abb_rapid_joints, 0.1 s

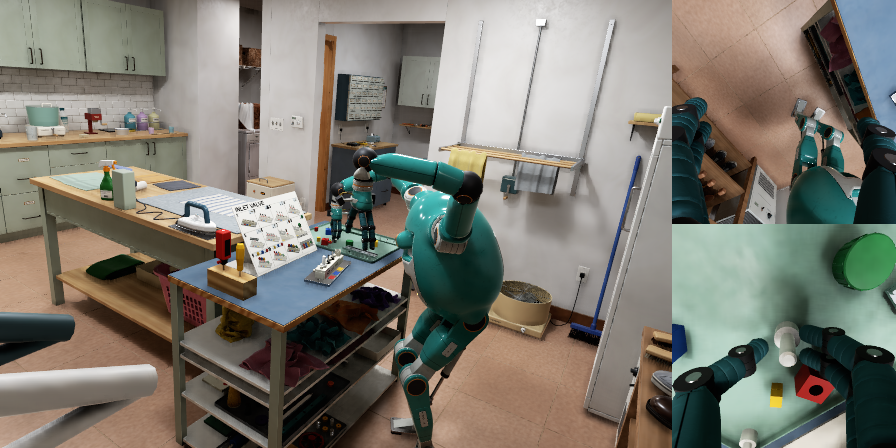R joints 87 104 -81 109 99 -69 -79, 418 -457 859, 0 0 -100, -23 97 0, 27, tips 0 -23 146, 12 21 146, -12 21 147. L joints 24 136 7 90 -45 96 -58, 398 425 1156, 0 0 -100, 35 -94 1, 126, tips 0 75 145, 12 -74 147, -12 -74 147. Torso joints 421. Base. Camera 545 1737 1597, -6 -95 -29, -100 4 7
T_ROB_R: MoveAbsJ [86.7,104.4,-80.7,108.7,98.9,-69.3,-79.5], vmax, fine, tool0;
T_ROB_R: g_MoveTo 26.6;
T_ROB_R: Set_thumb [0.0,-22.6,145.6];
T_ROB_R: Set_index [11.5,21.2,146.4];
T_ROB_R: Set_middle [-11.5,21.2,146.5];
T_ROB_L: MoveAbsJ [23.9,135.6,6.9,90.1,-45.1,96.0,-57.9], vmax, fine, tool0;
T_ROB_L: g_MoveTo 126.1;
T_ROB_L: Set_thumb [0.0,75.1,145.4];
T_ROB_L: Set_index [11.5,-74.1,146.5];
T_ROB_L: Set_middle [-11.5,-74.1,146.5];
Set_torso [420.6];
Set_base [0.0,0.0,0.0];

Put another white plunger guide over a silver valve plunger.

T_ROB_R: g_MoveTo 13.3;
T_ROB_R: Set_thumb [0.0,-13.6,145.6];
T_ROB_R: Set_index [11.5,11.2,146.4];
T_ROB_R: Set_middle [-11.5,11.2,146.5];
Set_base [-0.1,0.1,0.0];
